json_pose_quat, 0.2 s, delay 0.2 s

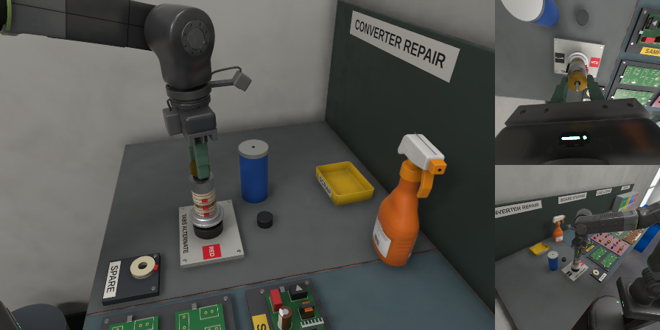R 517 -106 1105, 0 0 -100, -44 -90 0, 36. Base. Camera 212 -501 1434, 61 56 -56, 66 -75 -4
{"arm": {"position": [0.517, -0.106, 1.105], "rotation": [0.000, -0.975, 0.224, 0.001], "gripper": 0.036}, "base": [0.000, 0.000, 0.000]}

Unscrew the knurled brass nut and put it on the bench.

{"arm": {"position": [0.517, -0.106, 1.124], "rotation": [0.000, -0.970, 0.245, -0.003], "gripper": 0.000}}
